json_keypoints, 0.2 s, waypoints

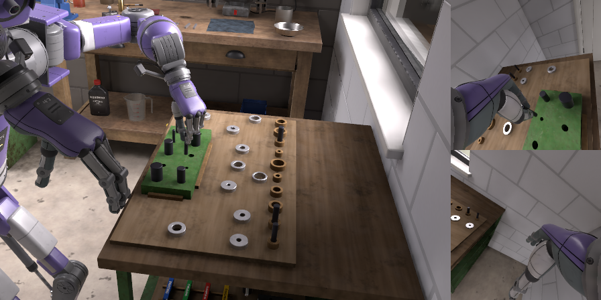R 457 -337 325, 0 0 -100, 100 0 0, 96, tips 15 -12 123, 21 106 124, 4 106 125, -13 107 122. L 449 163 129, 0 0 -100, -77 64 0, 0, tips 16 -37 125, 16 -56 126, 7 -45 62, -10 -43 56. Base. Camera 742 -783 690, -17 84 -51, 97 22 4
{"right": {"points": [457.1, -337.4, 445.3, 399.2, -337.3, 325.3, 515.2, -337.3, 325.4], "thumb": [14.9, -12.0, 123.1], "index": [21.1, 105.6, 124.2], "middle": [3.9, 106.3, 125.3], "ring": [-12.6, 106.7, 121.6]}, "left": {"points": [449.5, 163.4, 249.2, 441.6, 169.7, 129.2, 457.0, 156.9, 129.2], "thumb": [16.0, -36.9, 124.5], "index": [16.4, -56.3, 125.6], "middle": [6.5, -44.8, 62.4], "ring": [-10.2, -43.0, 55.6]}, "base": [0.0, 0.0, 0.000]}

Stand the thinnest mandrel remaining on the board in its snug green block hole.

{"left": {"points": [449.1, 159.1, 233.2, 442.4, 168.7, 113.3, 457.8, 155.9, 113.1], "thumb": [17.3, -47.9, 121.0], "index": [18.2, -45.7, 121.5], "middle": [6.5, -44.8, 62.2], "ring": [-10.2, -42.6, 55.9]}}
